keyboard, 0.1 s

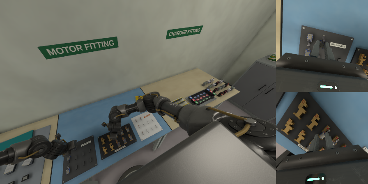R -181 758 274, -18 98 7, 9 -5 99, 22. L -467 754 186, -13 95 28, 90 0 44, 18. Base. Camera 796, 0 71 71, 100 0 0

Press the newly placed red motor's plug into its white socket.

R> a1 f1 k1 q9 L> x2
